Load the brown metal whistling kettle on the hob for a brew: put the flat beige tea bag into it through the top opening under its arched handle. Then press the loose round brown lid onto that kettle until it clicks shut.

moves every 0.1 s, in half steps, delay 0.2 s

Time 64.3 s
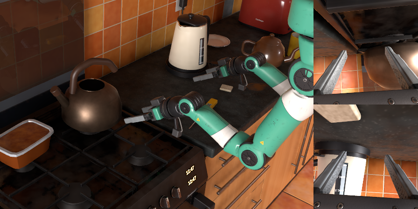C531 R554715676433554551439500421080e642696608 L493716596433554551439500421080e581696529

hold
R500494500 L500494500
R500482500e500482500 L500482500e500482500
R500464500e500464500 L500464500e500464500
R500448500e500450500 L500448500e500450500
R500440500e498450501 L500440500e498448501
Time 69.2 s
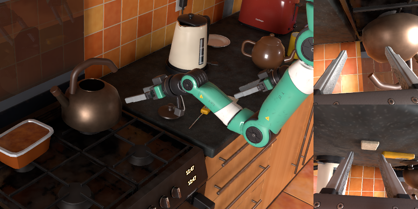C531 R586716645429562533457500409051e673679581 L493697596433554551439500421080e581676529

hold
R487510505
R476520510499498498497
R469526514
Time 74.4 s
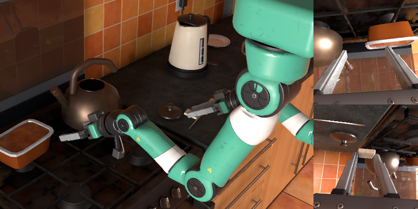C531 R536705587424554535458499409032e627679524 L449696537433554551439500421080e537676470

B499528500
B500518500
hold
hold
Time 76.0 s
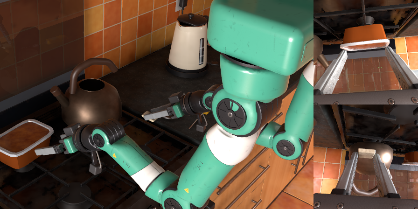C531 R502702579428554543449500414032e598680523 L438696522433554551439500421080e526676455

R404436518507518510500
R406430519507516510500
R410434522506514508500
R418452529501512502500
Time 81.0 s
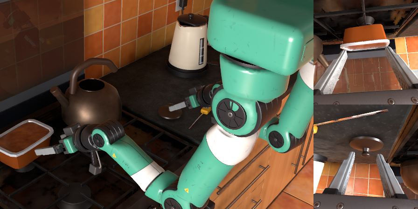C531 R528713611450563559423500436046e598679528 L438696522433554551439500421080e526676455

R474518529502500499497
R478516527
R480512522
R489508514
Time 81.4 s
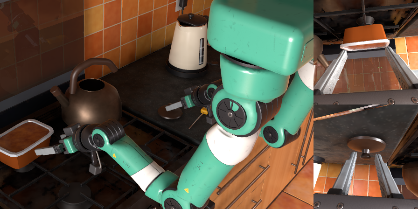C531 R524716616450563559424500435038e595678532 L438696522433554551439500421080e526676455

hold
hold
R500500500497500499462
hold
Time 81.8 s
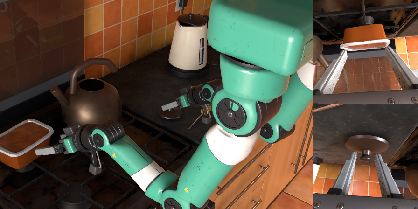C531 R522718619450563560424500435038e592677535 L438696522433554551439500421080e526676455

R500500500500500500500
hold
hold
hold
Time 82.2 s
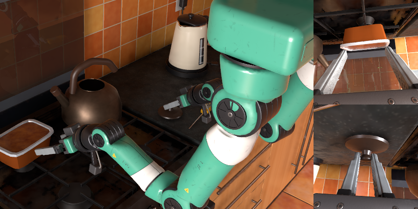C531 R522718619450563559424500435021e592677536 L438696522433554551439500421080e526676455

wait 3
R495480496497500499500
R486458491
R461438477504498503500
R440434463508498507500
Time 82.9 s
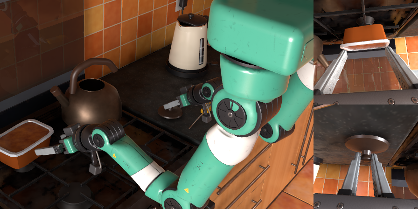C531 R522716618450564559424500435020e592677535 L438697522433554551439500421080e526676455

R423434452512498510500
R419432447513496511500
R416432447514496513500
R416432447514496513500
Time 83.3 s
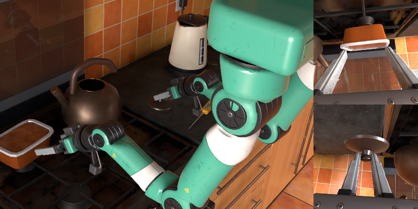C531 R508702610446557562424500435020e588677534 L438696522433554551439500421080e526676455

R414434447514496513500
R414436447514496513500
R413442446513496511500
R411446445510496511500
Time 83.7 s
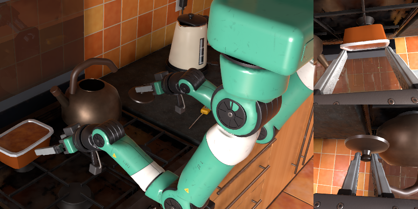C531 R493690600441547566426500433020e581675532 L438696522433554551439500421080e526676455

R407454447508498507500
R406466449505498504500
R419476456504498503500
R438486467
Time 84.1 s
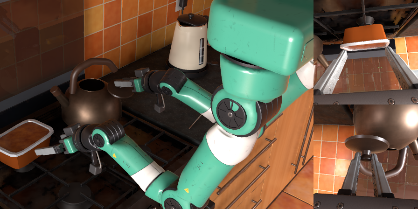C531 R478682592438540567427500432020e573672530 L438696522433554551439500421080e526676455

R465492480
hold
R497500499
hold
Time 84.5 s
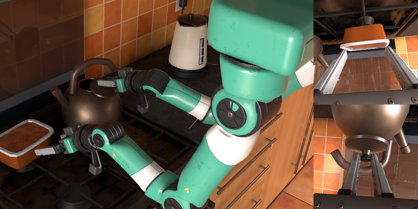C531 R467679586437539567427500432020e564666529 L438696522433554551439500421080e526676455

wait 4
R501502502
hold
hold
hold
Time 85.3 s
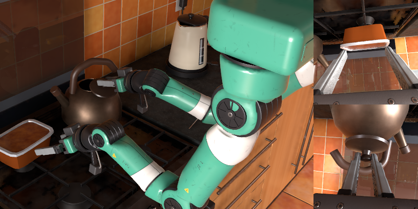C531 R467679586437539567427500431020e563666529 L438696522433554551439500421080e526676455

R490502512495494496500
R481504524491486491500
R471502535486480487500
R469504536485478485500
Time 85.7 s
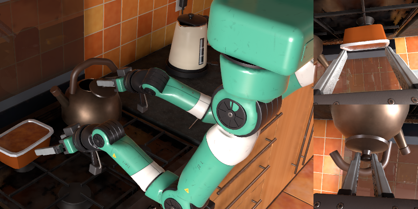C531 R466680587436541565429500430020e563666530 L438697522433554551439500421080e526676455

R465504536485482483500
R464506534485488483500
R465504529486494482500
R473506523487498484500
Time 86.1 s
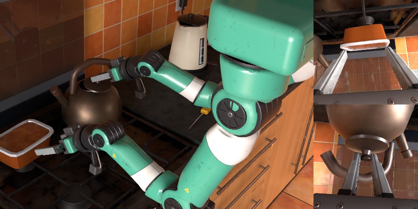C531 R460681594434553553438500422020e557659538 L438696522433554551439500421080e526676455

R484512513489500488500
R492518506494500492500
R498520501
R502520499
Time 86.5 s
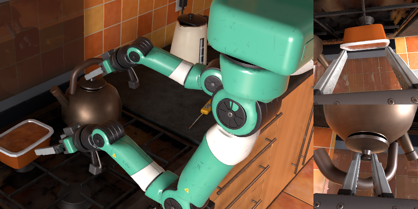C531 R455683598439563547439500421020e548646544 L438696522433554551439500421080e526676455

R504520498
R505524497
R505524497
hold
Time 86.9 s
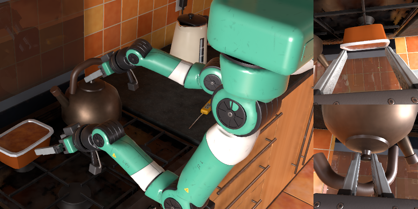C531 R455684598438563547439500421020e549647544 L438696523433554551439500421080e526676455

R504516498
R502510499
R502508499
hold
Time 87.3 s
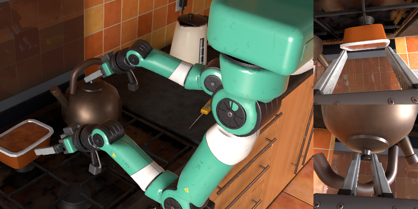C531 R455684598438562548439500421020e549647544 L438697523433554551439500421080e526676455

hold
R502504499
R500502500500500500518
hold
hold
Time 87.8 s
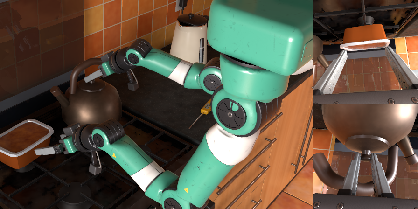C531 R455684598438563547439500421020e549647544 L438696522433554551439500421080e526676455

hold
R502498499
R515492490505500506500
R531486477509500513509
R555488458515500519500
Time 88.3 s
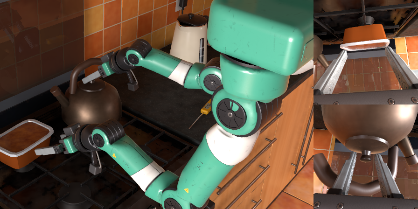C531 R455684598438563547439500421038e549647544 L438696522433554551439500421080e526676455

R571488445519500524519
R587496433518500522500
R594500429515500519513
R596506428510500515500
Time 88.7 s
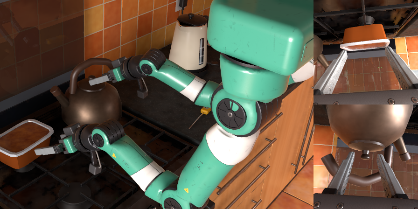C531 R464682592432552552439500421054e561662537 L438696522433554551439500421080e526676455

R595508431508500512505
R580508441507500510500
R561508453505500506500
R535504473
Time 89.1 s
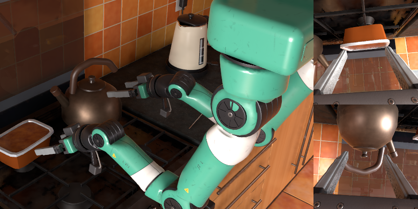C531 R481683578427541555439500421072e581676526 L438697522434554551439500421080e526676455

hold
R504500498
hold
hold
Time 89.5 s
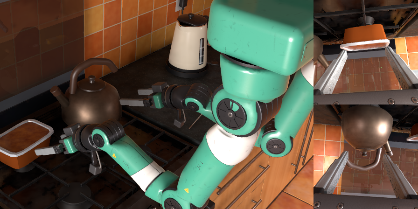C531 R489683572426538556439500421072e591679522 L438696522433554551439500421080e526676455

hold
hold
R499502498
hold
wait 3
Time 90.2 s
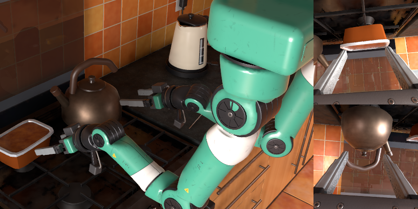C531 R489684572426537556439500421072e591679522 L438696522433554551439500421080e526676455

hold
hold
hold
hold
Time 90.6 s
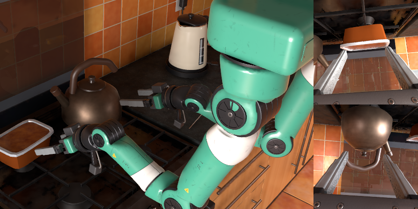C531 R489684572426538556439500421072e591679522 L438696522433554551439500421080e526676455

hold
hold
hold
hold
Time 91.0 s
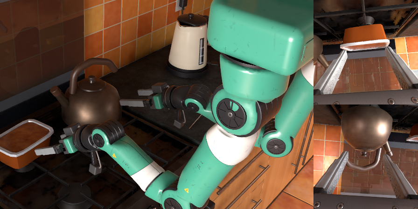C531 R489684572426538556439500421072e591679522 L438696522433554551439500421080e526676455

done
